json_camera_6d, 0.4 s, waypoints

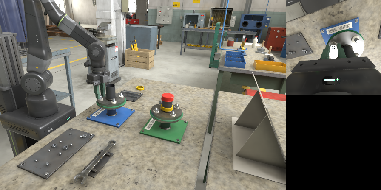R -216 1 972, -2 92 40, 55 -32 77, 25. Base. Camera 523, 3 -92 -40
{"arm": {"position": [-0.216, 0.001, 0.972], "rotation": [-0.834, -0.240, 0.497, 0.551, -0.324, 0.769], "gripper": 0.025}, "base": [0.000, 0.000, 0.000]}

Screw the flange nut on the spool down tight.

{"arm": {"position": [-0.216, 0.001, 0.972], "rotation": [-0.816, -0.252, 0.520, 0.577, -0.315, 0.753], "gripper": 0.000}, "base": [0.000, 0.000, 0.000]}
